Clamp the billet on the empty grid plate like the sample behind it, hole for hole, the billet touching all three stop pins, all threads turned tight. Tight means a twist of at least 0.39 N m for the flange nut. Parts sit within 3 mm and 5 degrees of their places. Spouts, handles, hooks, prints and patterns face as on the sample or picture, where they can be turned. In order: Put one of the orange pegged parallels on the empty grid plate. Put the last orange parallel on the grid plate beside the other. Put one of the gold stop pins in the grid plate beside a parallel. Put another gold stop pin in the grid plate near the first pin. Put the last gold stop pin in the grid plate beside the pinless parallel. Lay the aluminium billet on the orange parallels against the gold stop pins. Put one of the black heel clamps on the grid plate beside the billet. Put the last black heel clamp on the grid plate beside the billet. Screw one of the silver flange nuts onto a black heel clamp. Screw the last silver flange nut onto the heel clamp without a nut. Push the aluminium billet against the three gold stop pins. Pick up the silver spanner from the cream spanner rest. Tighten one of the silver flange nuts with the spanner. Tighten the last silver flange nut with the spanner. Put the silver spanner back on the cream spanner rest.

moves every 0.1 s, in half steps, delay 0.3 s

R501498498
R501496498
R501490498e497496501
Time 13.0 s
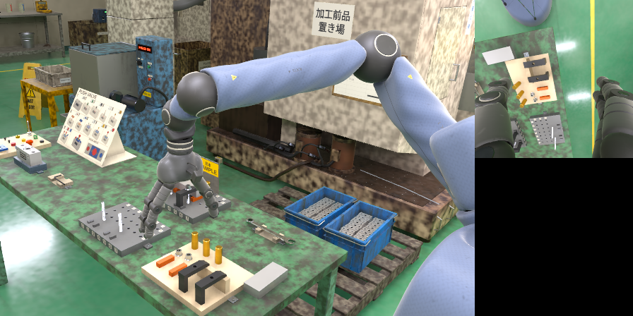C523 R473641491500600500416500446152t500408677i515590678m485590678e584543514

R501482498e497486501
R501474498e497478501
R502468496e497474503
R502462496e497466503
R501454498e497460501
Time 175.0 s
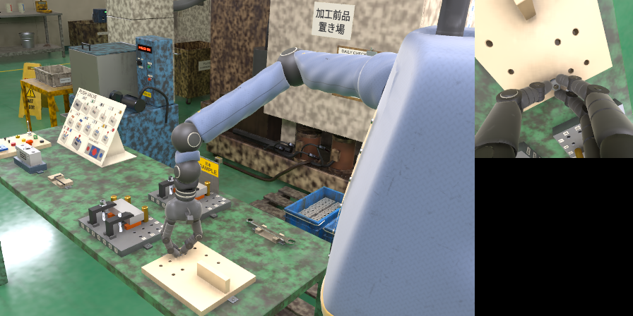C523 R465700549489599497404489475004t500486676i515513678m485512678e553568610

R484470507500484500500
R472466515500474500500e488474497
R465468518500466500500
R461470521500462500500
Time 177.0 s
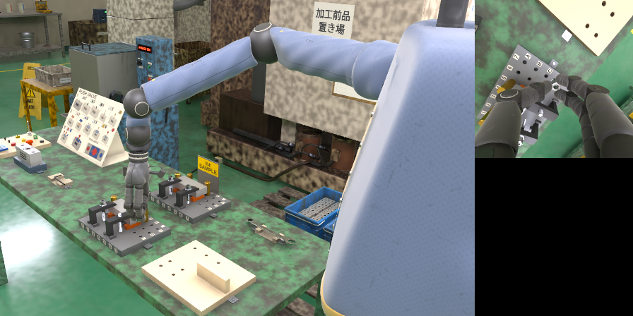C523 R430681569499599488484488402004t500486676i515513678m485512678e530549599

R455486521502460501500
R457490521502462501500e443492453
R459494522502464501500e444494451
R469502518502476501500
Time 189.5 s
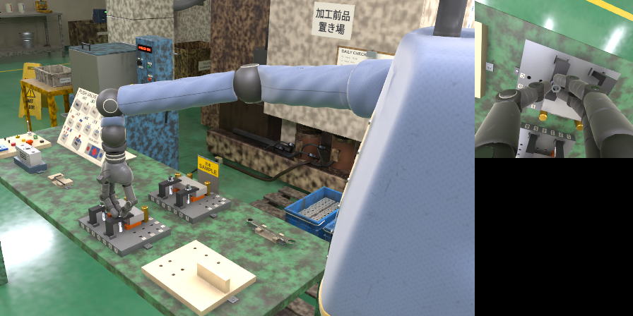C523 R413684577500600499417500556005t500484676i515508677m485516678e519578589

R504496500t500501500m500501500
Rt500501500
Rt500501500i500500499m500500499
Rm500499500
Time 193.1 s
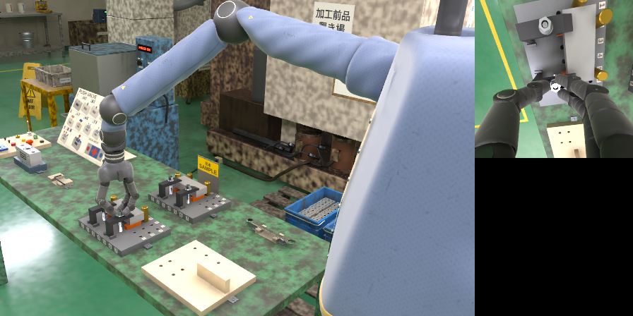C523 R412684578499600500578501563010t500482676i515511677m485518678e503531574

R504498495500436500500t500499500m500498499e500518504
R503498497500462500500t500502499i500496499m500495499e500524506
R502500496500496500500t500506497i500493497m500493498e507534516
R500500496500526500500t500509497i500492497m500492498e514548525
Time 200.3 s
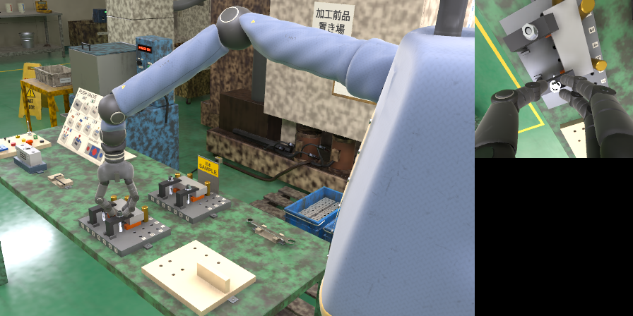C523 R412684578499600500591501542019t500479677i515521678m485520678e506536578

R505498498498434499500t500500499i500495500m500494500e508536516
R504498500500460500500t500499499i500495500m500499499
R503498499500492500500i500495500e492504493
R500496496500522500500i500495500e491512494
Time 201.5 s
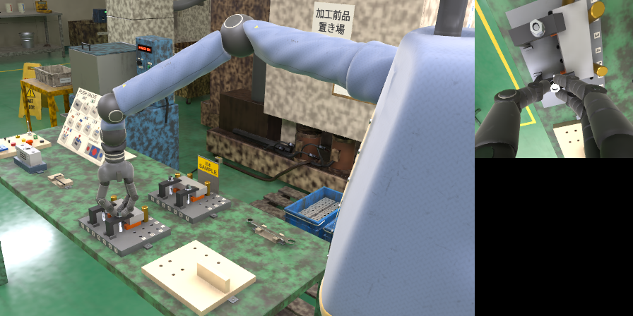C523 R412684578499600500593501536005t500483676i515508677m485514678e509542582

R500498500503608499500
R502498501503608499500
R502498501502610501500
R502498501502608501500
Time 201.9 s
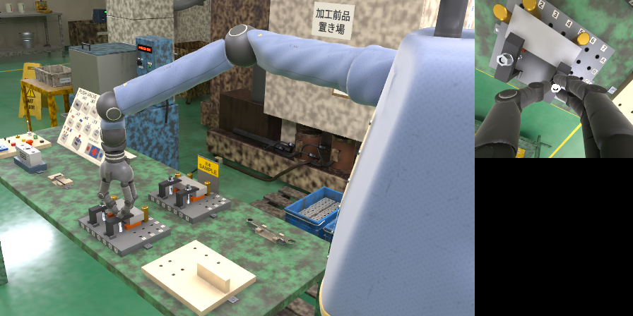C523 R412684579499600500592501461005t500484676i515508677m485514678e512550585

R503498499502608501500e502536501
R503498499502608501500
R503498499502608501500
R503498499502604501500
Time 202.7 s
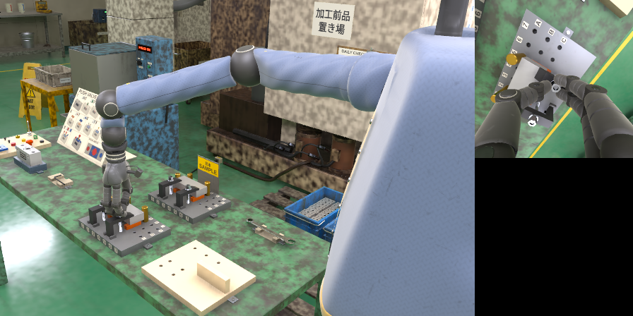C523 R413684579501600500463500407005t500485676i515509677m485515678e516565588

R503498499503602499500t500503499i500498499m500495498
R503498499503598499500t500499500i500501500m500501500
R503498499503582499500t500498500i500502500m500502500e494510493
R502498501502558501500t500497500i500503500m500503500e491490496
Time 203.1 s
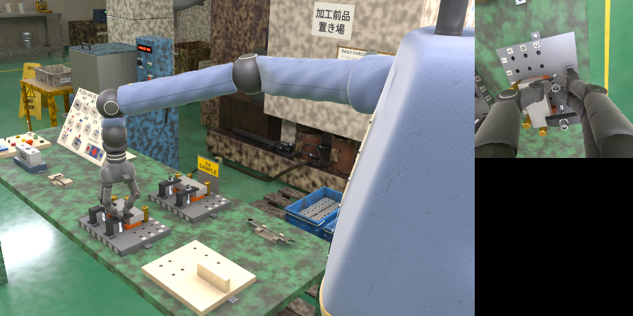C523 R413684578500600499410500457005t500484676i515509677m485515678e518571589

R502498501502534501500t500497500i500504500m500503500
Rt500499500
hold
Ri500502500
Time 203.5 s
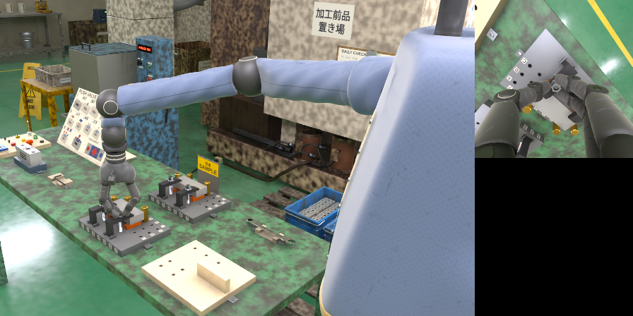C523 R413684578500600499400500507010t500482676i515511677m485517678e518572589

R502496501
hold
hold
hold
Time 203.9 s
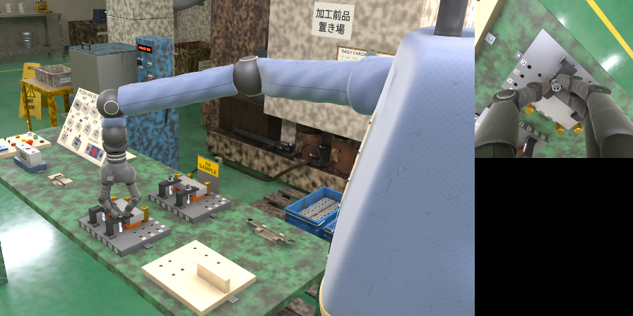C523 R414684578500600499401500511013t500481676i515514677m485519678e518572589

R500496500500490500500i500499500e486482492
R499496502500480500500e484466491
R499496502500476500500e480460490
R500496500500472500500i500499500e483458489
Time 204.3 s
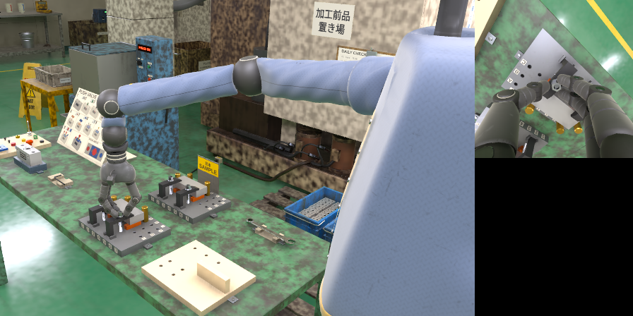C523 R414684578500600499401500510013t500481676i515515677m485519678e518572589

R500494500500448500500i500498500e476444484
R499494502500422500500
R499494502500410500500e479464483
R502496501500410500500t500502501i500499500m500496500
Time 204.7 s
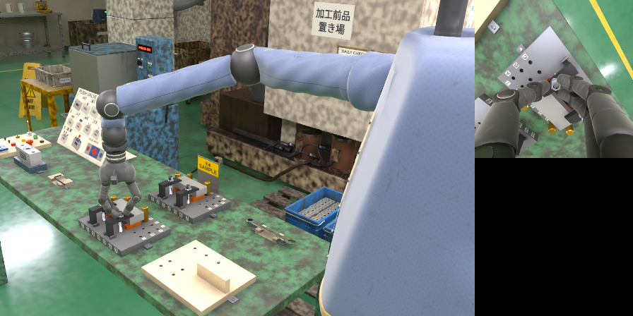C523 R413684579501600499400501492013t500481676i515515678m485519678e516564589

R502494501500416500500t500503501i500499500m500494500
R502496501500424500500t500504500
R501496498500442500500t500505500i500497499m500494500
R501498498500464500500t500505500m500494500
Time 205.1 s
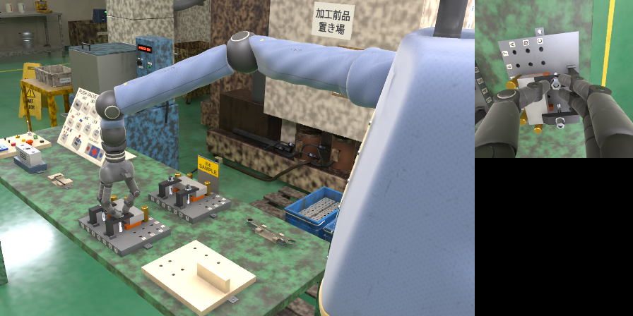C523 R413684579501600500424501435013t500482676i515517679m485518678e513554586

R502498496500494500500t500500501m500494499
R503498497500524500500t500502499i500495498m500498499
R506498496502560501500t500505497i500492497m500496498
R506498496502590501500t500507497m500496498
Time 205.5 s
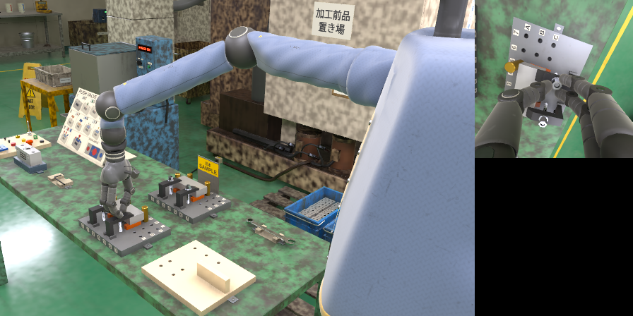C523 R413684580501600500451501413007t500486677i515519679m485512679e512551585

R503498493502602501500t500502500i500497500m500499500
R503498493500600500500t500498501i500501500m500502501
R500498494500580500500t500497500i500503500m500504501e499528497
R500498494500556500500t500496500i500505500m500505501
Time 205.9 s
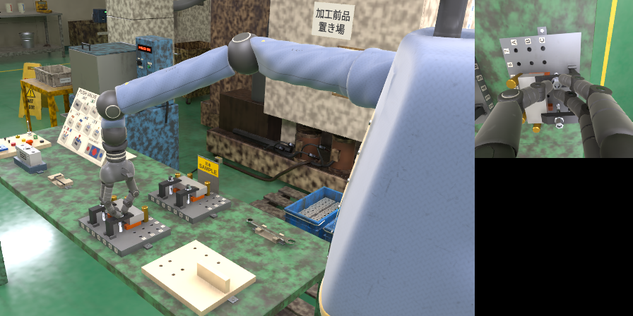C523 R413684580500600500416500445005t500487676i515518679m485510678e514555587

R500496496501530498500t500495500i500506500m500506500
Rt500495500i500503500m500507500
R500496496500502500500t500497500i500499500
R502496496t500499499i500498499
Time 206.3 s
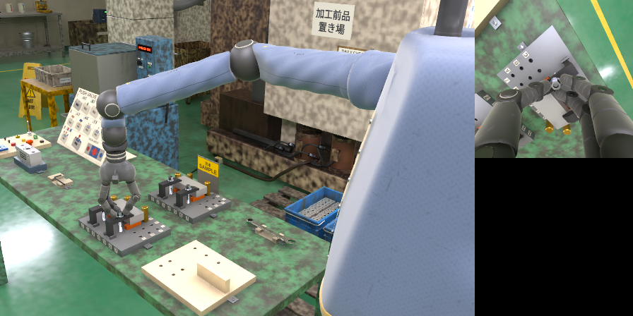C523 R413684579501600500400500494012t500482677i515521679m485514679e515561588

Ri500497499m500501499
Rt500499499i500500499m500502499
R501492498t500490500i500509500m500510500
R501486498t500482500i500517500m500518500
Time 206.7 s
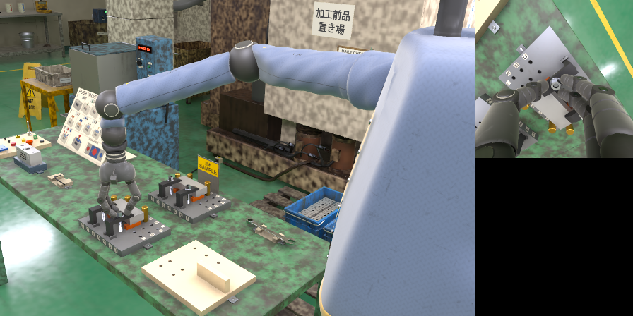C523 R413684579501600500400501496019t500479677i515521678m485519679e515561588

R502478496t500479500i500521500m500521500
R502472496e496478494
R501476507500490500500e488468493
R499484519500480500500e487476490
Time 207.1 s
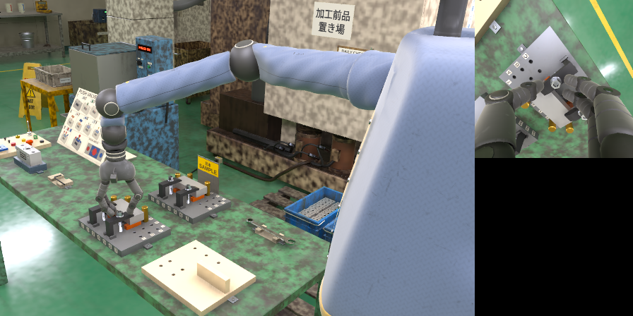C523 R413682579501600500400501496043t500466677i515532678m485532678e515561588

R500494526500472500500e490492492
R500498528500468500500m500501500e490498492
R502498527500466500500e490494492
R500496526500466500500
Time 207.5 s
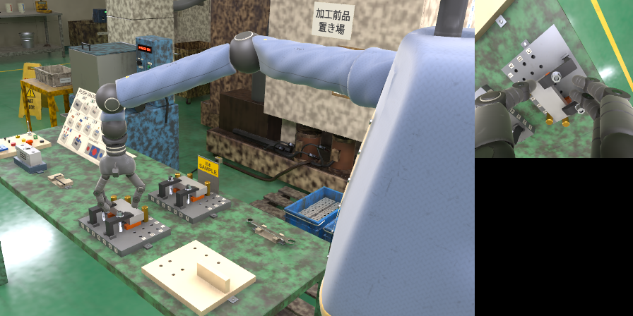C523 R413679581501600500401501486065t500455676i515543678m485543678e515555588

R500494528502466501500
R502498527502466501500e493510495
R502498527500466500500e493512497
R502500527500466500500
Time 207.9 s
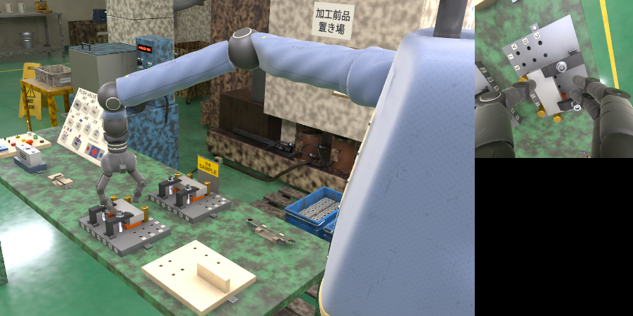C523 R413679588501600500407501463065t500455676i515543678m485543678e514552588

R500500526500466500500
R498498525500466500500
R501504520500474500500
R502506512502484501500
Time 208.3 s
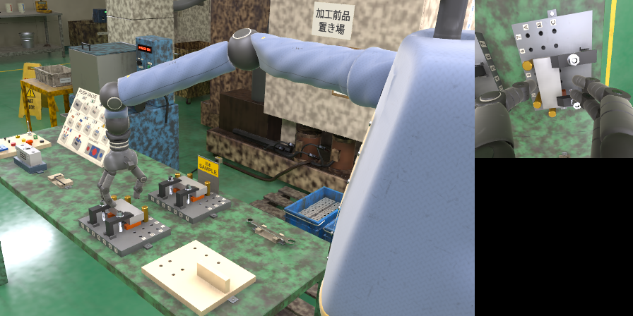C523 R413680594501600500419501441065t500455676i515543678m485543678e514552587

hold
R503500499500498500500
hold
hold
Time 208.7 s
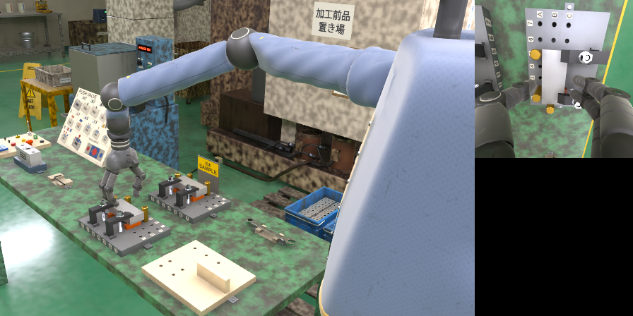C523 R413681598501600500430501428065t500455676i515543678m485543678e513552587

hold
R500508496
R500522496
R500534496
R502536496
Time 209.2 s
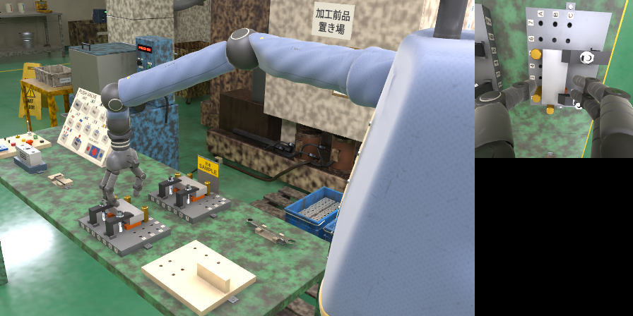C523 R413681598501600500430501428065t500455676i515543678m485543678e513552587

R502536496
R503532499
R503522499
R503514497
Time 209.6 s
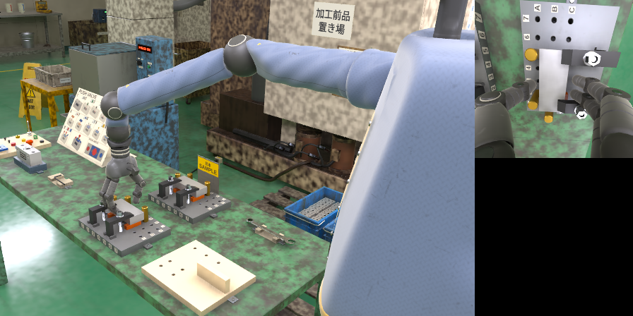C523 R412689598501600500430501428065t500455676i515543678m485543678e512557585

hold
R502500496
hold
hold
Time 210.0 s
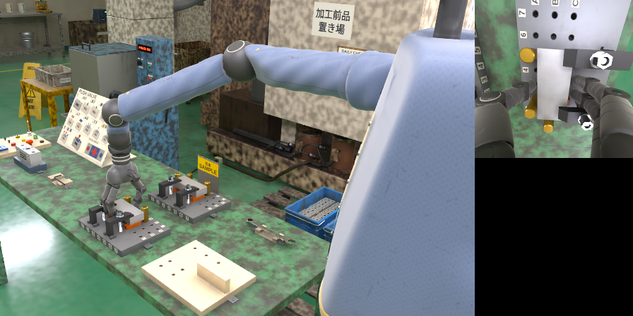C523 R412694598501600500430501428065t500455676i515543678m485543678e511561585

Rt500504500i500496500m500496500
Rt500505500i500495500m500495500
Rt500505500i500495500m500495500
Rt500505500i500495500m500495500
Rt500499500i500495500m500495500
Rt500499500i500495500m500495500
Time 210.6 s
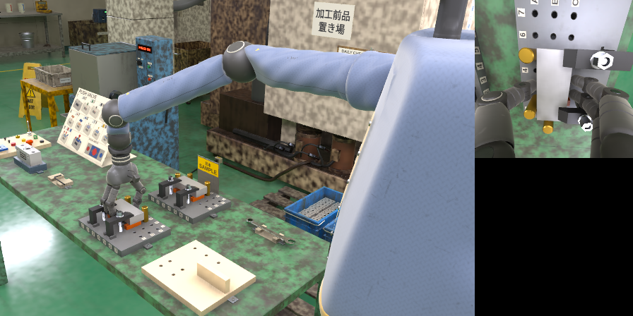C523 R412694598501600500430501428058t500459676i515540678m485540678e511561585

Rt500505499i500497499m500497499
Rt500514497i500493498m500493498
Rt500521495i500488497m500488497
Rt500521495i500486497m500486497
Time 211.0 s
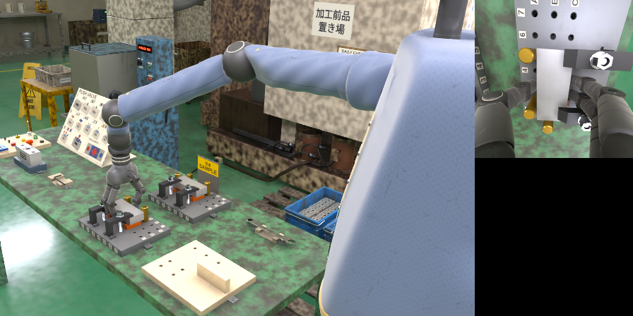C523 R412694598501600500430501428054t500459677i515536678m485536678e511561585

Rt500521495i500485497m500485497
hold
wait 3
R502494496
hold
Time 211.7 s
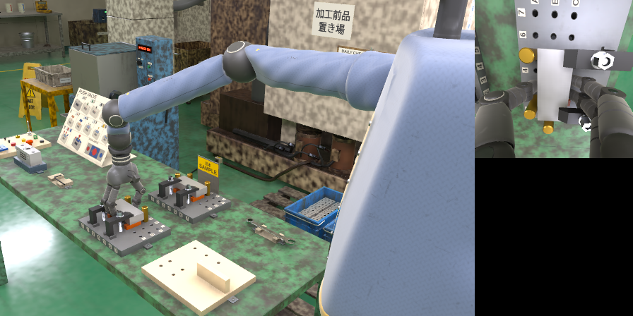C523 R412694598501600500430501428051t500462676i515536678m485536678e511561585

hold
hold
R503496499
R502496501502498501500
R501498503
R502498501
R503498499500500500500
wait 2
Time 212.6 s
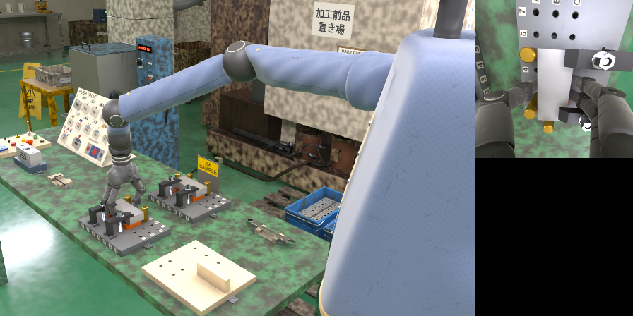C523 R412694598501600500431501428051t500463676i515536678m485536678e511561585

hold
hold
hold
hold
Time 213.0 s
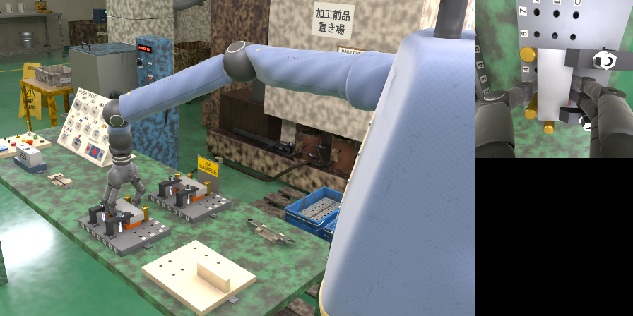C523 R413694599501600500431501428051t500463676i515536678m485536678e512561585

hold
hold
hold
hold
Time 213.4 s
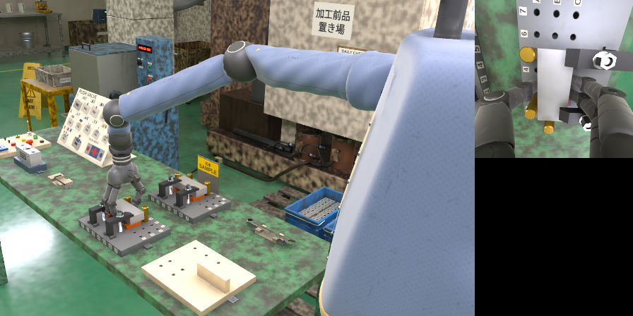C523 R413694599501600500431501428051t500463676i515536678m485536678e512561585

hold
hold
hold
hold
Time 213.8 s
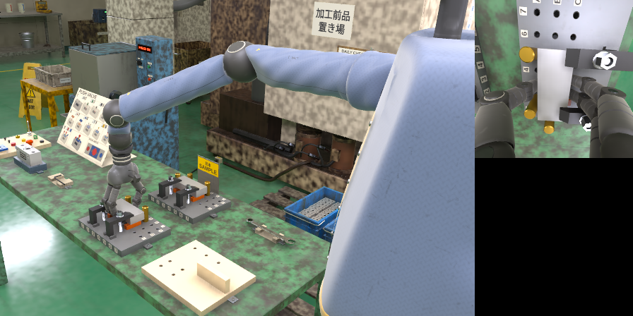C523 R413694599501600500431501428051t500463676i515536678m485536678e512561585

hold
hold
hold
hold
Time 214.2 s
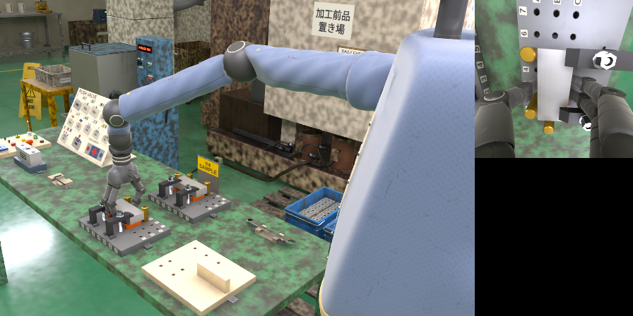C523 R413694599501600500431501428051t500463676i515536678m485536678e512561585

Rt500512497i500490498m500490498
Rt500502500i500498500m500498500
Rt500499500i500501500m500501500
Rt500498500i500502500m500502500
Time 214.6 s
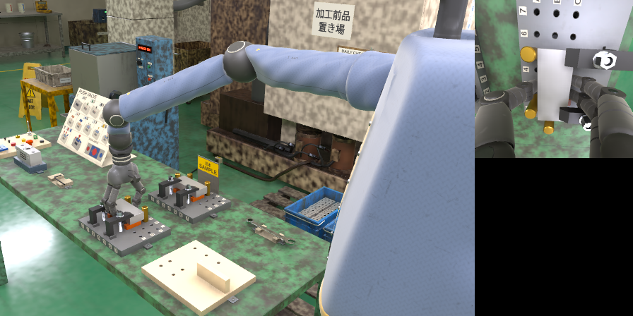C523 R413694599501600500431501428051t500463676i515536678m485536678e512561585

R501498498t500497500i500503500m500503500
Rt500495500i500505500m500506500
Rt500495500i500505500
hold
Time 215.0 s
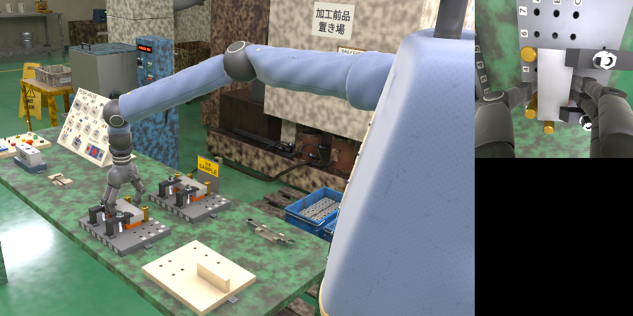C523 R413694599501600500431501428055t500460676i515538678m485538678e512561585

Rm500501500
hold
R502492496
R502486496e490500492
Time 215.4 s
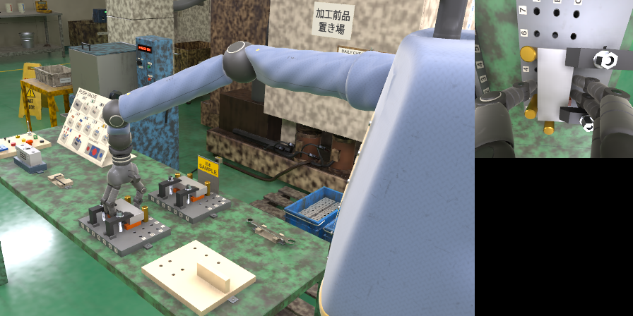C523 R412695599501600500431501428066t500455676i515543678m485544678e511561585

R502478496e490490492
R502470496
R508462497
R523450496
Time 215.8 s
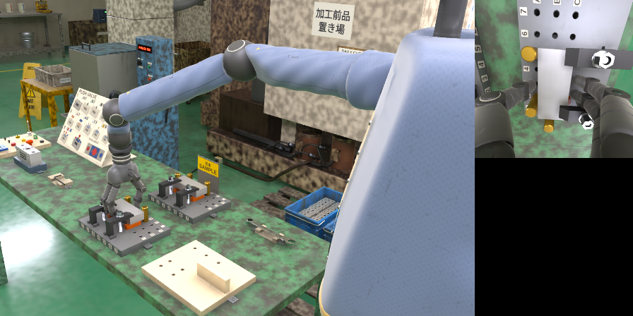C523 R412693599501600500431501428066t500455676i515544678m485544678e511560585

R545444495t500507500i500493500m500493500
R575452490t500512500i500488500m500488500
R598464488497502501500t500512500i500488500m500488500
R609478486t500512500i500488500m500487500e594482560
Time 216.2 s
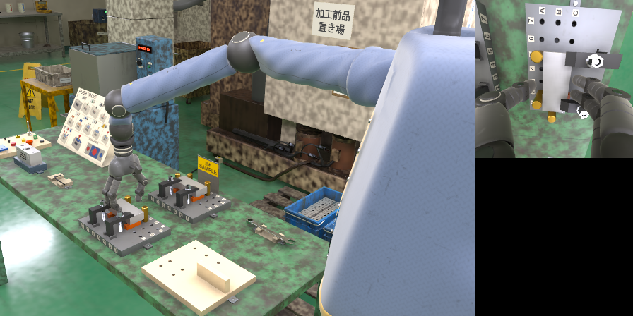C523 R415685598500600501431501428066t500455676i515544678m485543678e514555588

R609484486t500501500i500499500m500498500e591482552
R610492484t500507499i500495499m500494499e591492548
R609494486498502499500t500505500i500495500m500495500e592498544
R611500487t500505500i500495500e592502539
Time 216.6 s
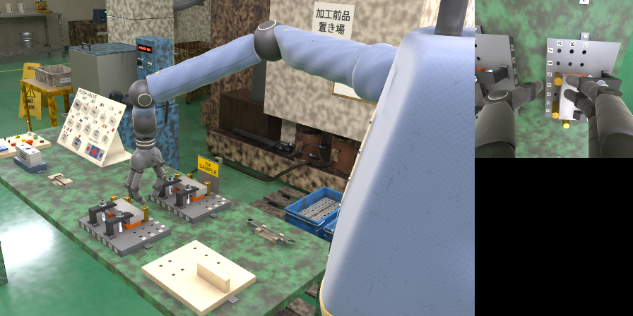C523 R435679597499600500430499428037t500470677i515530678m485529678e533547601

R611502487i500496500e590502534
R612504485496500498500t500507498i500495499m500494498e591504530
R609506486t500501500i500499500m500499500e596508530
R609510486498502499500e595514526
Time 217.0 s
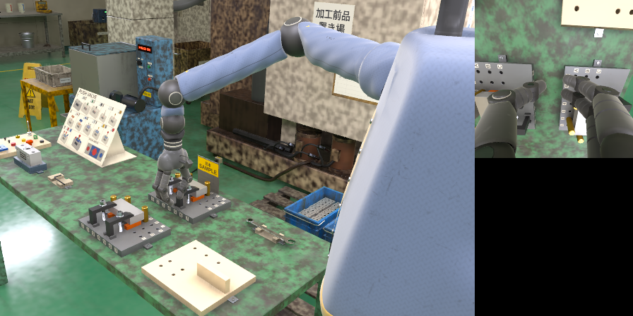C523 R458678594499600500430499429028t500474676i515525678m485524678e554545610

R607510485497502501500t500497501e593510520
R610514484
R607510485m500501500
R609516486498502499500
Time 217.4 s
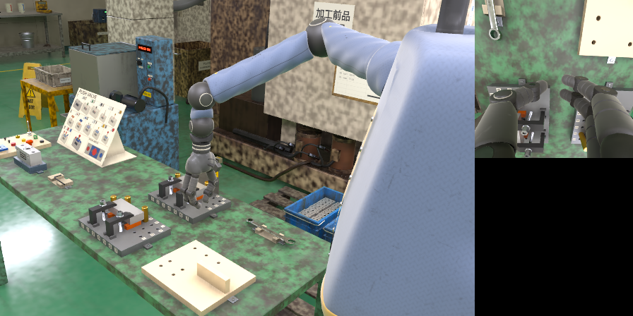C523 R480681592498600499429498429024t500476676i515523678m485522678e574546617

R607516485
R607520485e609538503
R607522485498500499500
R607526487
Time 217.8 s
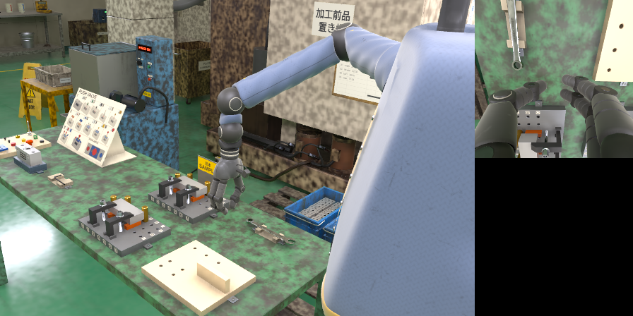C523 R503684590497600498429497430026t500475676i515524678m485523678e595549620

R598526488499502502500
R587534488
R568532491
R542528493
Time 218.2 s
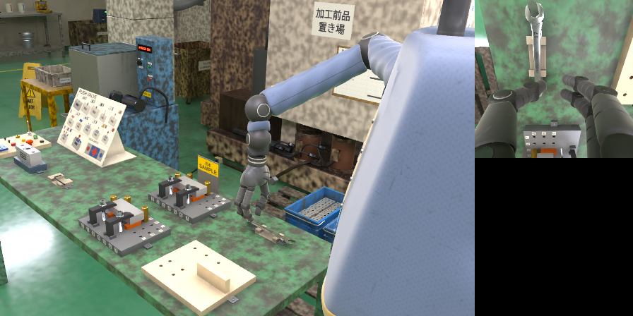C523 R525689588497600497429496430026t500475676i515524678m485523678e618555620

R519518495
hold
R501500498
hold
